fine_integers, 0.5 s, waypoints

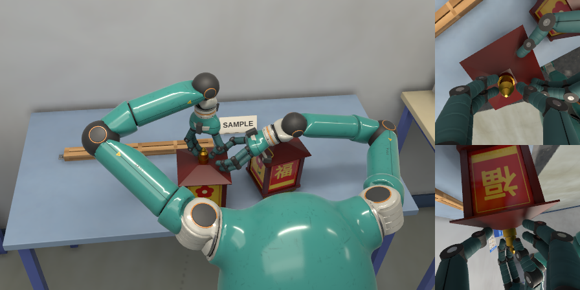R 380 131 200, 2 87 -49, -99 9 13, 50, tips 0 -34 146, 12 33 147, -12 33 147. L 382 183 229, 0 0 -100, -55 -83 0, 28, tips 0 23 145, 12 -23 147, -12 -22 146. Base. Camera -668 324 1241, 72 -12 -68, -14 -99 3
38012,13076,20000,-14527,17243,9936,4998,0,-3411,14571,1151,3288,14709,-1152,3306,14682,38162,18273,22916,30053,-9091,-58,2830,0,2314,14501,1151,-2265,14704,-1152,-2187,14632,0,0,0

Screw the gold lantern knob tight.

37985,13120,19353,-14531,17427,9965,5216,0,-3571,14565,1152,3337,14660,-1152,3342,14680,38349,18290,22972,30187,8644,-23,2928,0,2285,14495,1152,-2232,14704,-1151,-2277,14628,4,9,0
